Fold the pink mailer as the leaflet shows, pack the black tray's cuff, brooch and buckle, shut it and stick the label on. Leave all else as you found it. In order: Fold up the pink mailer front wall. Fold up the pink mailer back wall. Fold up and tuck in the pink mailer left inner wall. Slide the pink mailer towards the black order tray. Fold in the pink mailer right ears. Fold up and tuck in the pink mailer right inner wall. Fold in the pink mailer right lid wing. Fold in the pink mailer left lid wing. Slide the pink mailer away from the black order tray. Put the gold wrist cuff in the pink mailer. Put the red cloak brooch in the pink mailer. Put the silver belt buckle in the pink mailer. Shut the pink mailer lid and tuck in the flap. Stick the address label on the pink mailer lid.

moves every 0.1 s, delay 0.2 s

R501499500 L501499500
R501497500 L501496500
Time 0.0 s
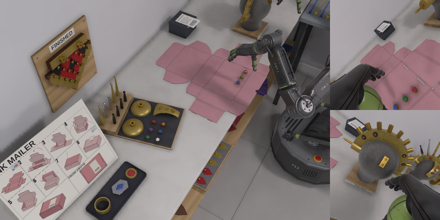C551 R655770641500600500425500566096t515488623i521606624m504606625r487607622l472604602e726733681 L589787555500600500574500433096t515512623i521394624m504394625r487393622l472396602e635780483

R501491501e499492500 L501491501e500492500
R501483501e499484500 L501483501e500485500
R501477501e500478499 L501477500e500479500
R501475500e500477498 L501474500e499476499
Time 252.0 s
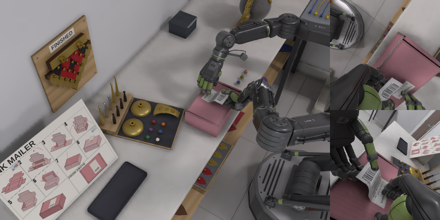C551 R548791520502600503442503419041t515518624i521574626m504574625r488576622l473577609e629742566 L562786501440533573471406519031t515474624i521428625m503428625r487436622l472431610e578718405

Ri500502500 Li500507501m501500500
L503499499m501501501
Rm499504501 L515498491m500502501
L524496482t500507500i501494500m500495501r500493500l500493499
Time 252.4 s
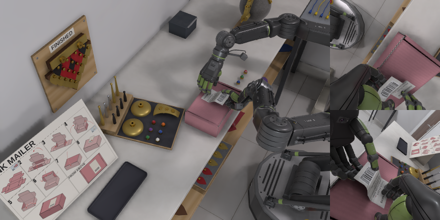C551 R548791520502600503442503419041t515518624i521575626m504575625r488576622l473577609e629742566 L562785501440533572471406519031t515475624i521430626m505427624r488432622l473430610e578718406

L512494474m499497501
Rm500505501 L492494470e517513460
Ri501502499 L482495469i500498500e520520458
R502504501 L481495470m500501500r500499500e521521462
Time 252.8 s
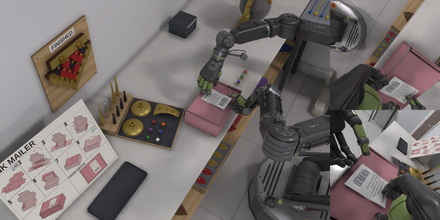C551 R548791520502600503442503419042t515518624i521575626m504575625r488576622l473577609e629742566 L567784493439533572471406519040t515480624i521426626m504424625r488426622l473424609e581719398

R505497499 L489496482e513514479
R510490496m500505502 L497498495
R518491492i499499500
R523497488m500497499 L502498501
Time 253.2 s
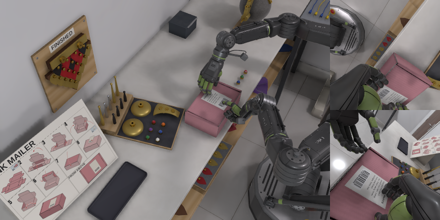C551 R549790519503600504442505419044t515518624i522577625m504578626r488576622l473577609e629742566 L560783482440533573471406519042t515482624i521425626m504425625r488424622l473423609e589727383

R517506491i499498501m500496499
R507511497
R501509500
R501503501
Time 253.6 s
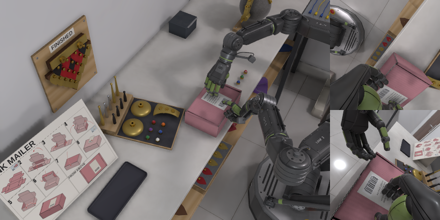C551 R556791516503600504442505419043t515518624i521575625m504576625r488576622l473577609e632741571 L561782483440533573472406519042t515482624i521425626m504425625r488424622l473423609e589727383

R505496499i500501500
R509490497
R516490491
R522497488e505492509
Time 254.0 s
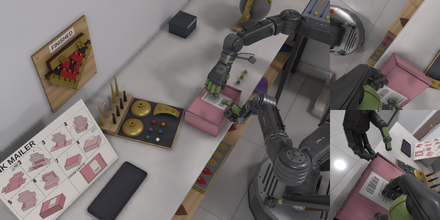C551 R557791515503600504442505419042t515518624i521575626m504575625r488576622l473577609e633741572 L560783483440533573472406519042t515482624i521425626m504425625r488424622l473423609e589727383

R516506491
R506511497
R501509500
R501501501t500498500i500502500m500503500r500502500l500502500
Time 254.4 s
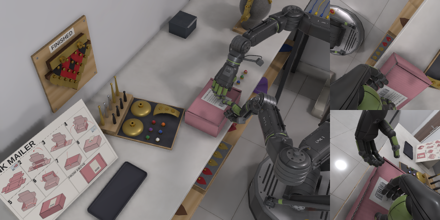C551 R563791511503600504442505419042t515518624i521575625m504575625r488576622l473577609e635739575 L561782483439533573472406519042t515482624i521425626m504425625r488424622l473423609e589726383

R501488502i500504500
R502475504501501500500t500494500i500508500m500508501r500505500l500506500
R506470514500507500500t500491500i500510500m500510500r500509500l500509500
R512474525500513500500i500507500m500508500
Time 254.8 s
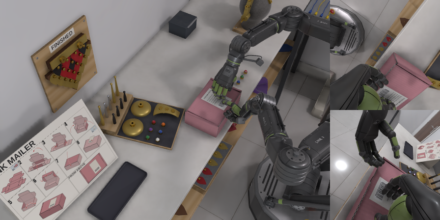C551 R563789511503600504441505419045t515517624i521577625m504577625r488578622l473579609e635739575 L560783483440533573471406519042t515482624i521425626m504425625r488424622l473423609e589727383

R514477532500516500500m500504500e521480523
R514478533500516500500e522479521
R514478532500516500500
R512479529500515500500
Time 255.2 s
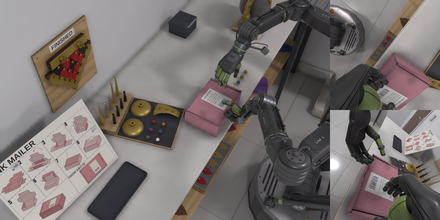C551 R567778522503600504427505432062t515509624i521585625m504586625r488586622l473588609e641731583 L560783483440533573472406519042t515482624i521425626m504425625r488424622l473423609e589727383

R508487518500509499500
hold
R501499500
hold
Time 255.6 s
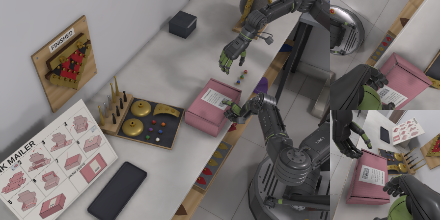C551 R571771532504600503416505446062t515508624i521585625m504586625r488586622l473588609e650725590 L560782483440533573472406519042t515482624i521425626m504425625r488424622l473423609e589727383

L500497498t500506500i500494500m500494500r500494500l500494500
L496485482t500508500i500492500m500492500r500492500l500492500
L491473465
L490468457
